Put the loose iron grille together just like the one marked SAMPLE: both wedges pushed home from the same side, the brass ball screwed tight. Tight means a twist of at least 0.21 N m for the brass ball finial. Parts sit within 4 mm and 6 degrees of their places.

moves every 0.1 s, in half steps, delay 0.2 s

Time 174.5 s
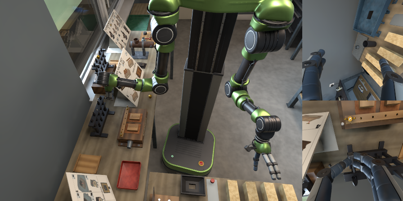C550 R415754473492599492488491401000t500490644i512508647m488507646e501719465 L618735331504556417489583555126t500575645i512426647m488426647e612718448

hold
R500500502498506500500
R500498500498510500500
R500498500498510500500
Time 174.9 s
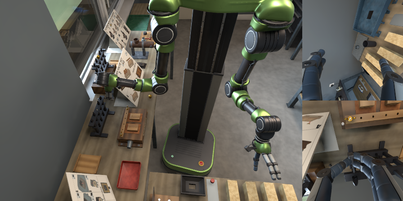C550 R415754473492599493487492401000t500490644i512508647m488507646e500719465 L618735331504556417489583555126t500575645i512426647m488426647e612718448

hold
hold
hold
hold
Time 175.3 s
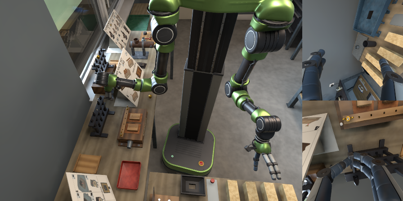C550 R415754472492599492482491402000t500490644i512508647m488507646e499719465 L618735331504556417489583555126t500575645i512426647m488426647e612718448

R500500502t500527484i500471483
R496500500
R490502501
R482504502498502502500
R480506502
R478504502
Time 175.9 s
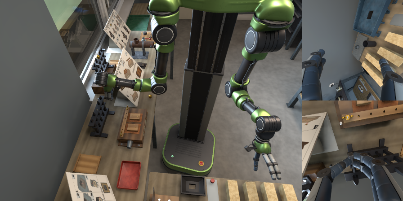C550 R413754472491599492482491402000t500490644i512508647m488506646e499718465 L618735331504556417489583555126t500575645i512426647m488426647e612718448

R480502504
R482500504
R486500504
R486498504
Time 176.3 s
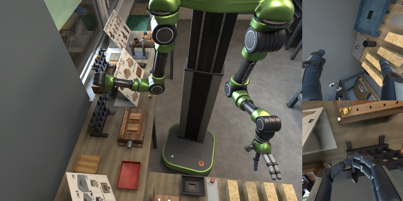C550 R409755473491599492481490402000t500490644i512508647m488506646e495718465 L618735331504556417489583555126t500575645i512426647m488426647e612718448

R488498503
R488498503
R492500503
hold
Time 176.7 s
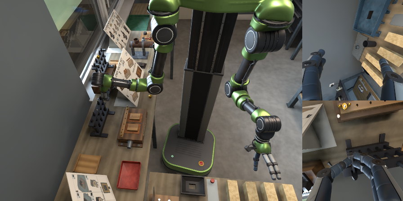C550 R407755473491599492481490402000t500490644i512508647m488506646e493718465 L618735331504556417489583555126t500575645i512426647m488426647e612718448

R498498502
hold
hold
hold
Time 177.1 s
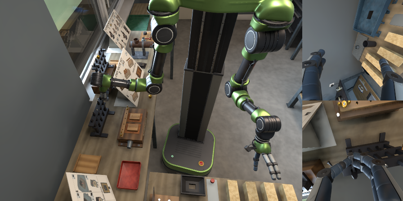C550 R405755473491599492481490402000t500490644i512508647m488507646e491718465 L618735331504556417489583555126t500575645i512426647m488426647e612718448

R500498502
R496500502
R488500503
R484500504
R482500504
R484500504
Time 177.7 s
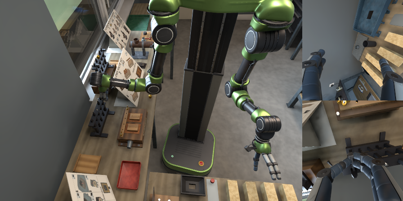C550 R404755473491599492481490402000t500490644i512508647m488507646e490717465 L618735331504556417489583555126t500575645i512426647m488426647e612718448

R488500503
R492498503t500526485i500470482
hold
hold
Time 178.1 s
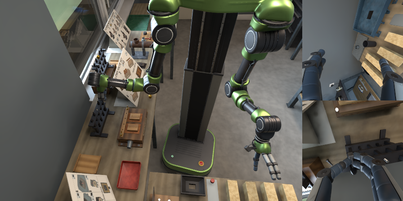C550 R401756474491599492481490402000t500490644i512508647m488507646e487717465 L618735331504556417489583555126t500575645i512426647m488426647e612718448

hold
Rt500521489i500477487m500481489
Rt500507497i500492497m500493497
Rt500499500i500501500m500501500
Rt500498500i500502500m500502500
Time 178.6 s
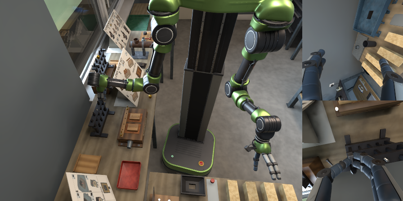C550 R401756474491599492481490402000t500490644i512508647m488507646e487717465 L618735331504556417489583555126t500575645i512426647m488426647e612718448

Rt500497500i500503500m500503500
Rt500497500i500504500m500504500
Rt500494500i500508499m500508500
Rt500495501i500506500
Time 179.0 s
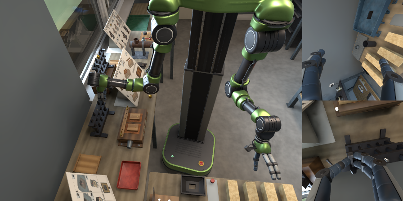C550 R401756474491599492481490402007t500487644i512511647m488509646e487717465 L618735331504556417489583555126t500575645i512426647m488426647e612718448

Rt500498501
Rt500500501
R504500502
R512500501
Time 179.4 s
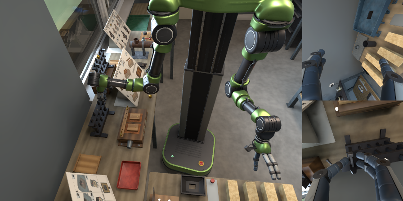C550 R401755474491599492481490402018t500482645i512517647m488516646e487717465 L618735331504556417489583555126t500575645i512426647m488426647e612718448

R524498499t500499500
R540498496
R552498494
R554500498
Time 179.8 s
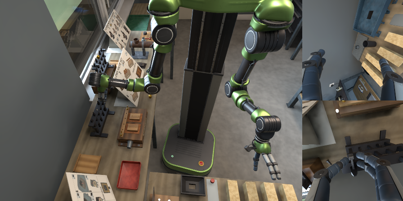C550 R403756473491599492481490402018t500482646i512517647m488517646e489717465 L618735331504556417489583555126t500575645i512426647m488426647e612718448

R547502507
R532504517
R519506524
R507506523
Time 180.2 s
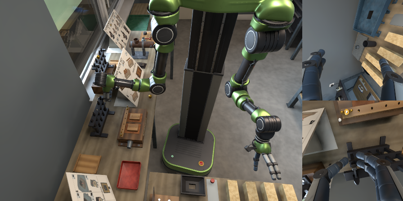C550 R412756473490599492481490402018t500481646i512517647m488517646e497718465 L618735331504556417489583555126t500575645i512426647m488426647e612718448

R502504516
R499502508
hold
R500498502
